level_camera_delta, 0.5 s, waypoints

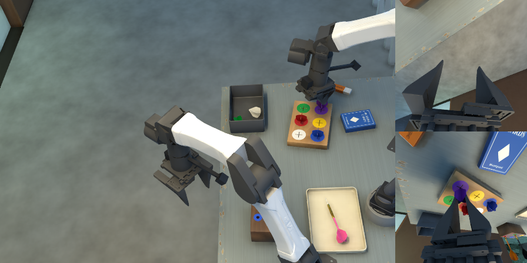R 225 1255 1184, -15 98 -9, 51 0 -86, 18. L -161 1195 826, -3 100 -5, -70 -6 -71, 75. Camera 1323, -10 75 65, 99 13 0

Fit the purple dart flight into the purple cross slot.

R498503500500500500499 L500500500
